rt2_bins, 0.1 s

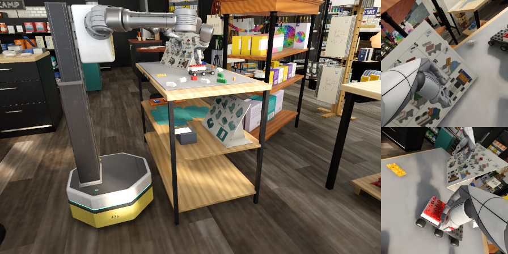R 664 19 934, 0 0 -100, 0 100 0, 0, tips 19 43 121, 19 60 123, 7 47 78, -11 44 69. L 612 343 990, 0 0 -100, -100 0 0, 5, tips 17 -35 122, 18 -66 124, 7 -47 80, -11 -43 71. Base. Camera 85 -1538 1167, 29 88 -38, 95 -32 -2

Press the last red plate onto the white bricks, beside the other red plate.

0 128 128 125 128 128 128 255 128 128 128 128 128 128 128 128 128 128 128 128 128 128 128 128 128 128 242 128 128 128 128 128 128 128 128 128 128 128 128 128 128 128
